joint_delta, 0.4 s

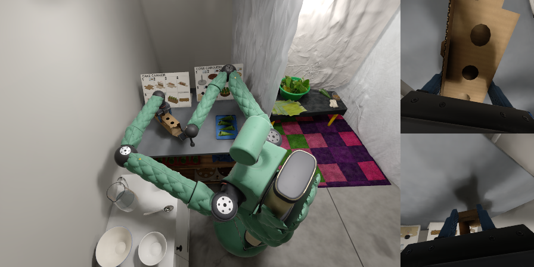R joints 112 31 -105 135 -115 90 -64, 609 -34 918, 61 -11 -78, 18 98 0, 42. L joints 106 17 -100 85 106 -86 -125, 824 -74 943, -1 0 -100, -18 -98 0, 85. Torso joints 490. Base. Camera -64 474 1952, 44 -45 -78, -78 -62 -8

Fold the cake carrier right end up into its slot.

R523518509454526478435500 L500500500500500500500491 T499 B500500500
